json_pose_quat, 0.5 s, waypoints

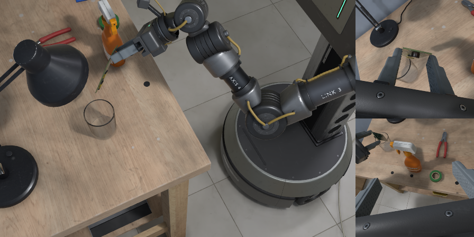R 458 -339 387, 71 28 -64, 37 -93 0, 110. L 654 -82 213, 83 -22 -52, -51 -68 -53, 39. Camera 818 588 1154, -20 -42 -88, -90 44 0
{"right": {"position": [0.458, -0.339, 0.387], "rotation": [0.081, -0.891, -0.168, -0.415], "gripper": 0.110}, "left": {"position": [0.654, -0.082, 0.213], "rotation": [0.099, -0.780, 0.389, -0.481], "gripper": 0.039}}

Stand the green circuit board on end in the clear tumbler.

{"left": {"position": [0.701, -0.037, 0.232], "rotation": [0.003, -0.924, 0.073, -0.374], "gripper": 0.032}}
